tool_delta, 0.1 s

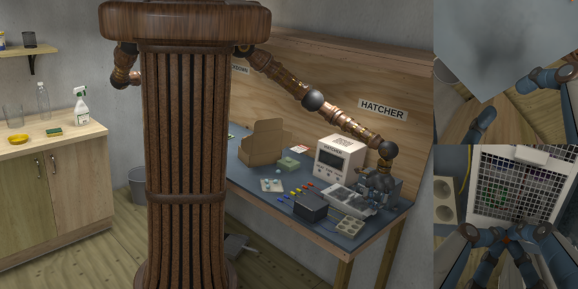R 762 949 1445, 0 100 0, 99 0 14, 10, tips 0 -13 178, 16 0 177, 0 16 178, -14 0 178. L -254 839 2323, 0 100 0, 78 0 -62, 46, tips 0 32 163, 144 0 159, 0 -33 163, -146 0 157. Base. Camera 1858, 1 42 91, 100 -3 0

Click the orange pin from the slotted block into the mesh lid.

R500500500500500500490t500515491i480500488m499479488r521501487 L500500500t500500500i503500497m500500500r500500501 B500500500
